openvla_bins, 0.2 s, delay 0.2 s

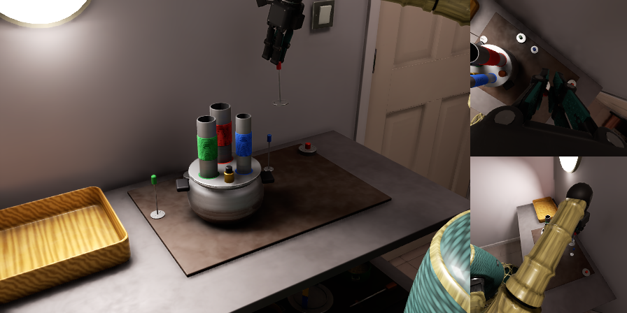R 105 -277 1274, -21 77 60, 64 -35 68, 12. Base. Camera 702, -2 -89 -45

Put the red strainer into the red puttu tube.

96 115 109 124 123 121 1 128 128 128
